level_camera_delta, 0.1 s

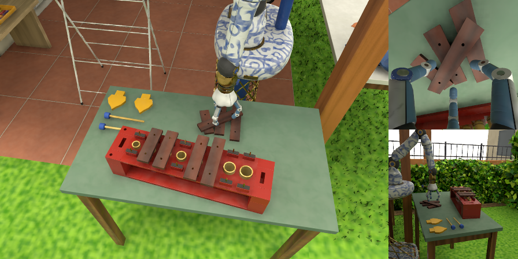R 114 845 722, 0 100 0, 45 0 -89, 75, tips 0 -46 147, 39 23 147, -39 23 146. Base. Camera 901, 0 79 61, 100 0 0

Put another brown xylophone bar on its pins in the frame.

R500502500500500500499t500500500i500500500m500500500 B500500500
